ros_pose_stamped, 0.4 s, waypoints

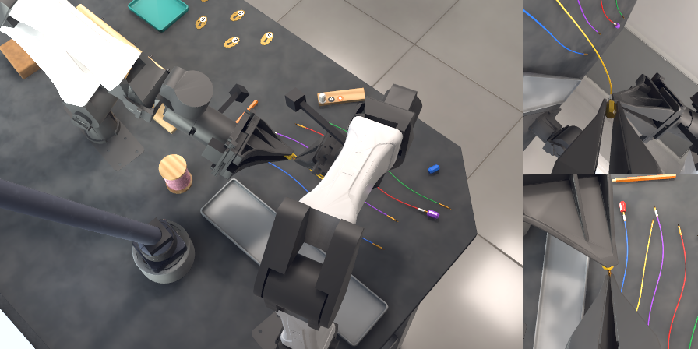R 257 -72 135, -21 48 -85, 93 38 -1, 2. L 247 -43 134, 35 -85 -39, 51 -18 84, 11. Camera -44 -473 1073, 22 40 -89, 77 -64 -9
right_pose: {position: {x: 0.2571, y: -0.0723, z: 0.1352}, orientation: {x: -0.537, y: -0.797, z: -0.148, w: 0.232}}
right_gripper: {position: 0.0021}
left_pose: {position: {x: 0.2470, y: -0.0428, z: 0.1343}, orientation: {x: 0.767, y: 0.327, z: -0.006, w: 0.553}}
left_gripper: {position: 0.0106}

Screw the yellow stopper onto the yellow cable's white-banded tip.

right_pose: {position: {x: 0.2575, y: -0.0720, z: 0.1354}, orientation: {x: -0.537, y: -0.797, z: -0.149, w: 0.232}}
right_gripper: {position: 0.0000}
left_pose: {position: {x: 0.2473, y: -0.0429, z: 0.1360}, orientation: {x: 0.832, y: 0.019, z: 0.202, w: 0.517}}
left_gripper: {position: 0.0082}
